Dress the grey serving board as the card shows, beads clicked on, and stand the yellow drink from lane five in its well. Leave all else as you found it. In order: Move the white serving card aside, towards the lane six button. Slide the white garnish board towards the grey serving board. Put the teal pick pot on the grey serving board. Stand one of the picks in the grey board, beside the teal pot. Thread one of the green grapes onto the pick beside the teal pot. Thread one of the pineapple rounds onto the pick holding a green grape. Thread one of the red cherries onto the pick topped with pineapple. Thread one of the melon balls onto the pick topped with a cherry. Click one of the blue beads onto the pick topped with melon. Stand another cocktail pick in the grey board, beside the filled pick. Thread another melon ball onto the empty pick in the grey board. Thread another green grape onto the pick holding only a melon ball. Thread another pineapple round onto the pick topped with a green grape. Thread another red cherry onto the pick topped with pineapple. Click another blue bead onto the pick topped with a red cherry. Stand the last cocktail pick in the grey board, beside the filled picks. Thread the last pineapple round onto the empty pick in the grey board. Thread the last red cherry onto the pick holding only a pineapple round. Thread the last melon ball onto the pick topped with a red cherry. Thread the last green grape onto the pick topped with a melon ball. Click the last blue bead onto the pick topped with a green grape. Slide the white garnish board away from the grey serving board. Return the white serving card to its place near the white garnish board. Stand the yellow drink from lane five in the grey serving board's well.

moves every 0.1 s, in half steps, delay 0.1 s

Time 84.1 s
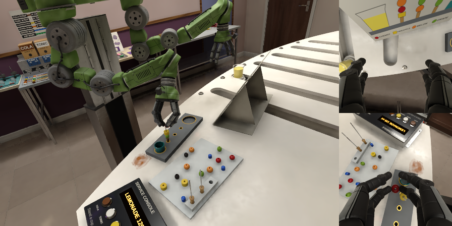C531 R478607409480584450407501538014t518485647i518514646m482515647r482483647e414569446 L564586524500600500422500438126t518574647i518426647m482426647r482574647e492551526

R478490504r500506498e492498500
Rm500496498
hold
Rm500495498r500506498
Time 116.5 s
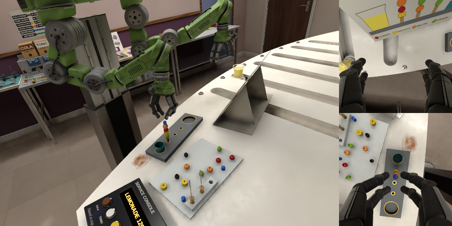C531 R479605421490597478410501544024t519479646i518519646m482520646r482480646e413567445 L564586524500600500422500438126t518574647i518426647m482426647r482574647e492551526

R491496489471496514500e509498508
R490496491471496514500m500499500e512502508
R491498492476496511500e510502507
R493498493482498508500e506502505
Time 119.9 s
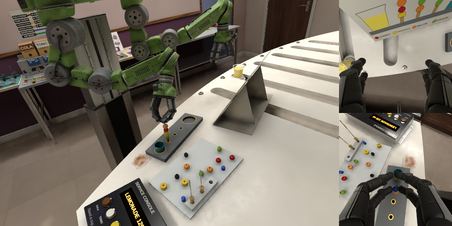C531 R477608416478584450409500541004t519489645i518509645m482513646r482486646e415568447 L564586524500600500422500438126t518574647i518426647m482426647r482574647e492551526

R491484486500510500500i500494497r500512495
R485488475500508500500t500496502i500507503m500501500r500501501
R480494471m500501501
R482496472i500507503
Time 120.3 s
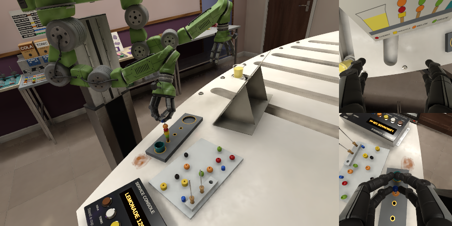C531 R475605413475584452411500546000t519491644i518506643m482512646r482486646e415566446 L564586524500600500422500438126t518574647i518426647m482426647r482574647e492551526

R487500482
Rr500502500
Rm500498499
Rr500502499
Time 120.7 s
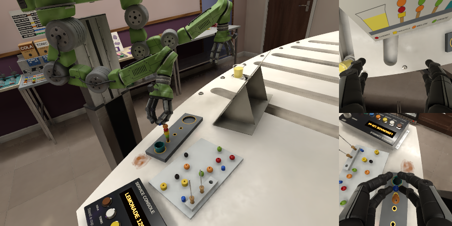C531 R473605410474584452412500547009t519487646i518512646m482515647r482486647e414567446 L564586524500600500422500438126t518574647i518426647m482426647r482574647e492551526

Rm500497499r500503499
hold
R503500511501494499500m500497499
R514500526501486499500r500503499
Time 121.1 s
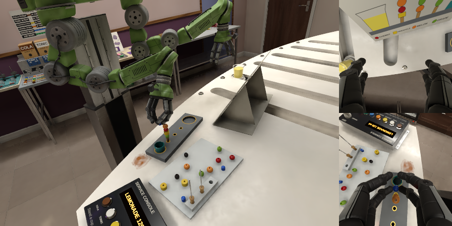C531 R473605410474584452412500547009t519487646i518512646m482514647r482486647e414567446 L564586524500600500422500438126t518574647i518426647m482426647r482574647e492551526

R517502535500488500500m500496499
R514506532
R509508522
R505510510r500503498
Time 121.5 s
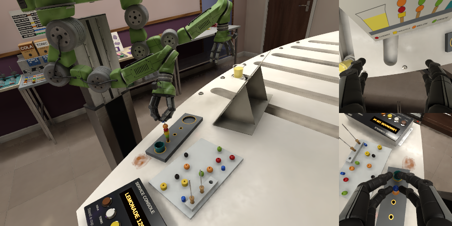C531 R477606416477584450409500541009t519487646i518512646m482514647r482486647e415567447 L564586524500600500422500438126t518574647i518426647m482426647r482574647e492551526

R499512501m500496498
R496514499r500504498
R496514499
R497510500
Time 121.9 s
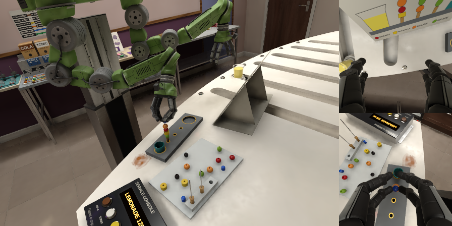C531 R478609417477584450409500541009t519487646i518512646m482513647r482486646e415569447 L564586524500600500422500438126t518574647i518426647m482426647r482574647e492551526

R497506500m500496499
R497502500
Rm500495499
Rr500505499
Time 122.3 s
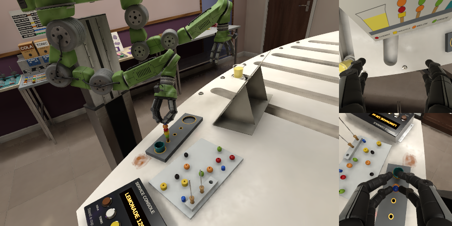C531 R478610417477584450409500541009t519487646i518512646m482513647r482486646e415570447 L564586524500600500422500438126t518574647i518426647m482426647r482574647e492551526

Rt500498500i500503500m500498498r500503499
Rt500494500i500507500m500503498r500498499
R497498500m500504498r500497499
R497496500m500504499r500496499
Rm500503501r500496500
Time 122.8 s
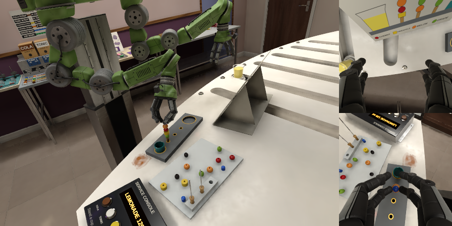C531 R478610417478584451409500541020t519482646i518518646m482516645r482484646e415570447 L564586524500600500422500438126t518574647i518426647m482426647r482574647e492551526

R497490500501498499500
R499480501506498497500m500502501r500498501
R499480504514500494500m500501501
R499490507522502491500
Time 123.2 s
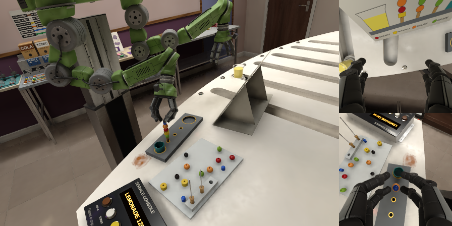C531 R478607417479585452408500540022t519481646i518519646m482519646r482481646e415568447 L564586524500600500422500438126t518574647i518426647m482426647r482574647e492551526

R500496508529500486500
R502500510533500484500
R502500510536500484500
R502498510536500484500
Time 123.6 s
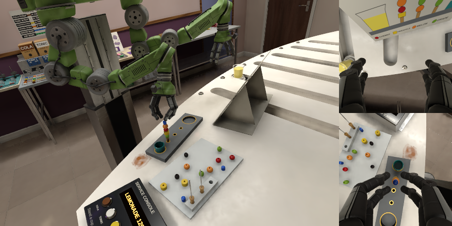C531 R479607420486594469408500540022t519481646i518519646m482519647r482481647e413569445 L564586524500600500422500438126t518574647i518426647m482426647r482574647e492551526

R500498511533500484500
R502498510529500486500
R500500508524500489500
R500500506518500492500
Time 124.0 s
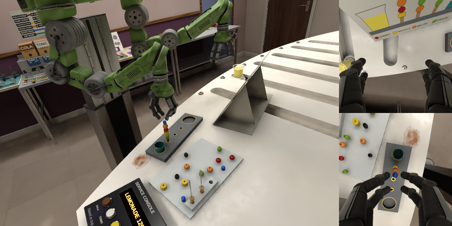C531 R480607423498600494408500540022t519481646i518519646m482519647r482481647e411572443 L564586524500600500422500438126t518574647i518426647m482426647r482574647e492551526

hold
hold
hold
R496500502t500504500i500496500m500495500r500504500
R496502502r500505500e497496500
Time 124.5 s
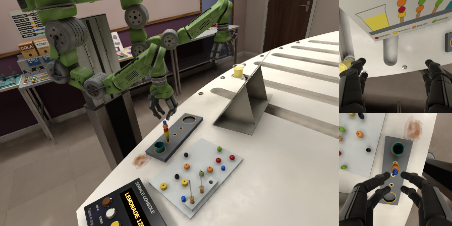C531 R480607424500600500409500540022t519481646i518519646m482519647r482481647e411573443 L564586524500600500422500438126t518574647i518426647m482426647r482574647e492551526

R496504502t500504500i500496500m500495500r500505500e497492500 Le501502499
R497502500t500504500i500496500m500494500r500505500e497496500
R497504500t500504500i500496500m500495500r500505500
Rt500504500i500496500m500494500r500505500
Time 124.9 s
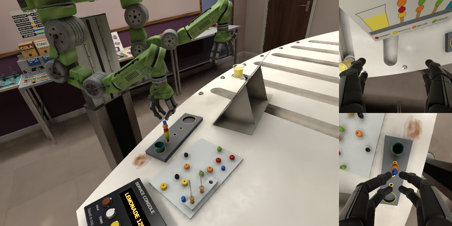C531 R480608424500600500409500540013t519486646i518515646m482514647r482486647e410572443 L564586524500600500422500438126t518574647i518426647m482426647r482574647e492551526

R497502500t500504500i500496500m500494500r500505500
R497502500t500504500i500496500m500494500r500505500
R497504500t500504500i500496500r500505500
R497504500t500504500i500495500r500505500
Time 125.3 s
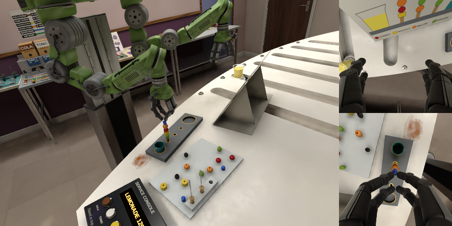C531 R480609424500600500409500540002t519492646i518510646m482507647r482492647e410573443 L564586524500600500422500438126t518574647i518426647m482426647r482574647e492551526

R497506500t500504500i500495500
R497510500t500502499i500496498m500493497r500506497
R497512500t500504498i500493497m500491496r500509496
R497516500t500505498i500490496m500487495r500511495
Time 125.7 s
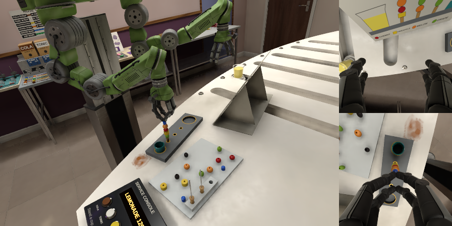C531 R481610424500600499409500540000t519494646i518508647m482506647r482494647e410574443 L564586524500600500422500438126t518574647i518426647m482426647r482574647e492551526

R496520499
R496522499i500490496
R494524500t500505498
hold
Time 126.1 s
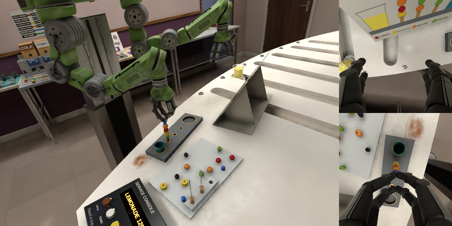C531 R481610424501600498409501540000t519495646i518509647m482505648r482494647e411575443 L564586525500600500422500438126t518574647i518426647m482426647r482574647e492551526

R493512499
R493500499
R493490499
R496482499
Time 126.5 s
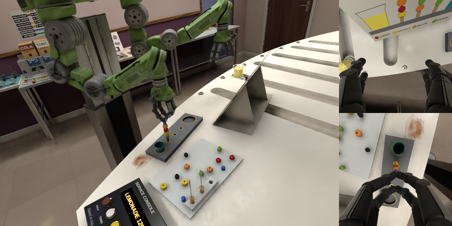C531 R481610424500600499409500540000t519495646i518508647m482505648r482494647e410573443 L564586524500600500422500438126t518574647i518426647m482426647r482574647e492552526

R496484499m500490495
Rt500506498i500490496m500488494r500512495
R496498502t500507497i500489495m500487493r500514494
Rt500508496i500487494m500486492r500515493
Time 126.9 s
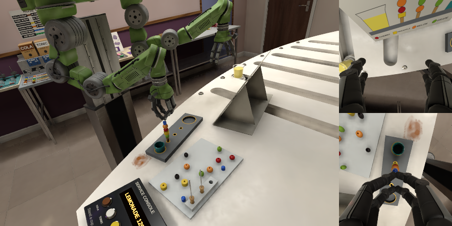C531 R480608424500600500409500540000t519495646i518507646m482505647r482494647e410572443 L564586524500600500422500438126t518574647i518426647m482426647r482574647e492551526

R499500499501502499500
R499500499501508499500t500502498i500493496m500492495r500508495
R500502497500514500500t500492500i500504499m500505498r500496498
Rt500485501i500513501m500514500r500486500
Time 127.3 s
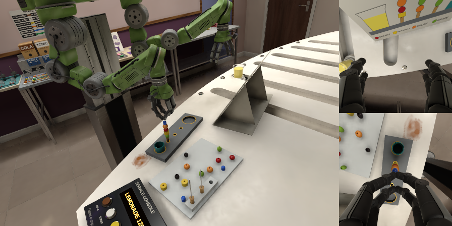C531 R480608424500600500409500543000t519495646i518507646m482505647r482494647e410572443 L564586524500600500422500438126t518574647i518426647m482426647r482574647e492551526

R497502500500504500500t500486501i500514501m500515500r500486500
R497502500r500489501
R497504500
R497504500i500501500m500501500
